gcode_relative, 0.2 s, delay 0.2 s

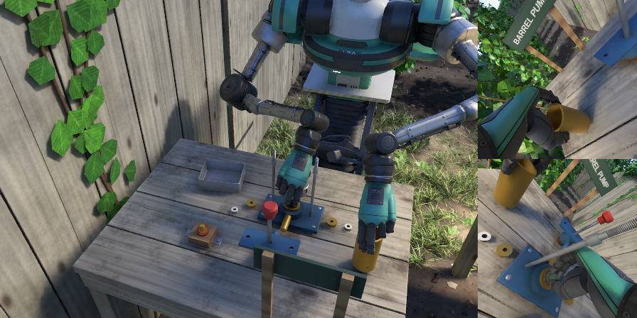R 498 -57 64, 0 -19 -98, 100 1 0, 6, tips 15 34 124, 24 57 126, 6 54 125, -10 40 63, -21 39 57. L 607 156 107, -1 19 -98, -100 0 1, 49, tips 15 -14 124, 24 -78 126, 7 -77 125, -11 -43 56, -22 -41 51. Base. Camera 1278 115 833, -72 -30 -62, -36 93 -3

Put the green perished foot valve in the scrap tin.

T1 G91 G1 X-0.6 Y-0.2 Z5.0 A0.0 B0.0 C0.0 S0.0
T1 M100 (ring) 0.1 0.0 -1.8
T1 M100 (little) -0.5 -0.5 -1.1
T2 G91 G1 X0.0 Y0.0 Z0.0 A0.0 B0.0 C0.0 S34.3
